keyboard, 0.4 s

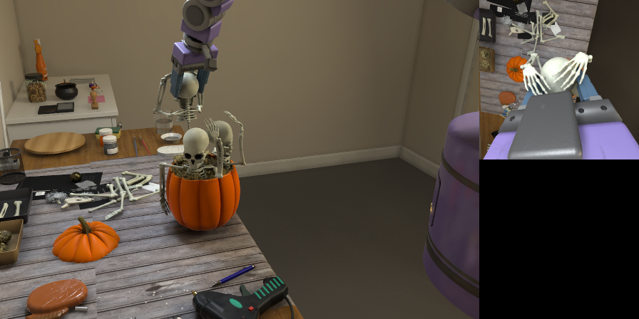R -127 271 1101, -25 91 35, 79 -2 61, 61. Base. Camera 638, 0 39 92, 100 -1 0

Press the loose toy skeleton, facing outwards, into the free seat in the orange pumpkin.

> d11 f31 w4 i1 q7 j1 x10
